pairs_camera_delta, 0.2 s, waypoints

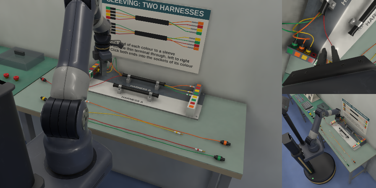R -183 -106 1266, -6 83 55, 48 51 -71, 18. Base. Camera 691, 6 -83 -55

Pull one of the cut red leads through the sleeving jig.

position x=+4 y=+29 z=+11 rotation rx=+0.4 ry=-7.1 rz=-4.6
